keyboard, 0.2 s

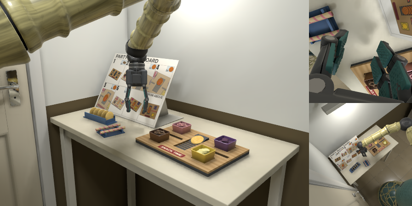R -70 321 1070, 0 98 -18, 100 1 2, 52. Base. Camera 417, 0 27 96, 100 0 0

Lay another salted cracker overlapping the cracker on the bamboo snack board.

> a44 f2 w33 i2 q10
